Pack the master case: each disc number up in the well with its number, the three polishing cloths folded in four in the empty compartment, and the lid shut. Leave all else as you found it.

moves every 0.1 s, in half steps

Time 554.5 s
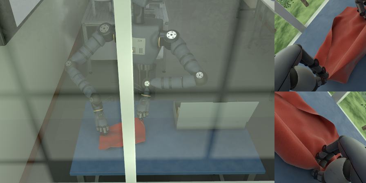C537 R445815560499600502536502407006t515536625i524556625m506558626r490540567l479539559e388744642 L502796570500600500533500594000t512460624i523455624m507450626r490457556l478458551e590732584

Rt500506500i500495500m500495500
Rt500506499i500495500m500495500
Rt500507500i500495500m500495500
Rt500508499i500495499m500494499
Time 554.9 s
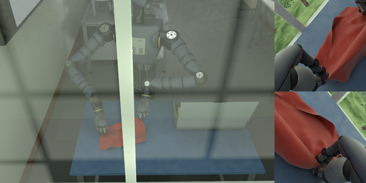C537 R445815560499600502536502407000t515538626i525551626m506553626r490540567l479539559e388744642 L502795570500600500533500594000t512460624i523455624m507450626r490457556l478458551e590732584

Rt500503499i499495499m500494500
Rt500510497m500496498r500500499
Rt501521492i497491496m499492495r500500497l500500498
Rt503533486i496487494m499488492
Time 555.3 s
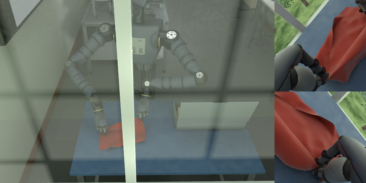C537 R445815560499600502536502407000t515537626i525549625m506552626r490540565l479539558e388744642 L502796570500600500533500594000t512460624i523455624m507450626r490457556l478458551e590732584

Rt503536484i495486494m499486492r500500497l501500497
R498504501r500500497
Ri494489495r500500497l501501498
Rr500500497l500500498
